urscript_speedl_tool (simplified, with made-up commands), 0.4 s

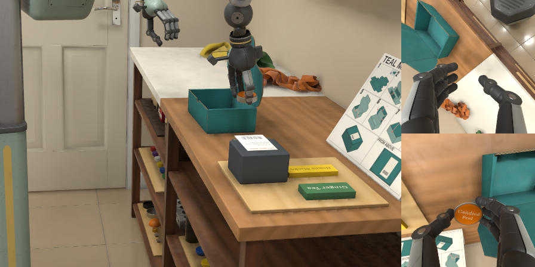R 149 468 1773, 16 98 16, -23 -12 97, 51, tips 0 -35 145, 23 22 146, 0 34 147, -23 29 147. L -102 401 2209, 40 86 -31, -68 50 54, 40, tips 0 30 145, 23 -28 146, 0 -28 147, -23 -28 146. Base. Camera 1489, 2 32 95, 100 -5 0

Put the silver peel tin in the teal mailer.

right: speedl(in_tool([0.092, 0.281, 0.033, 0.24, 0.16, -0.07]), a=5)
right: rq_move(182)
right: set_thumb([0.000, 0.000, 0.000])
right: set_index([0.000, 0.000, 0.000])
right: set_middle([0.000, 0.000, 0.000])
right: set_ring([0.000, 0.000, 0.000])
left: speedl(in_tool([-0.002, 0.002, 0.000, 0.00, 0.00, 0.00]), a=5)
left: rq_move(174)
left: set_thumb([0.000, 0.000, 0.000])
left: set_index([0.000, 0.000, 0.000])
left: set_middle([0.000, 0.000, 0.000])
left: set_ring([0.000, 0.000, 0.000])
set_base([0.000, 0.000, 0.000])
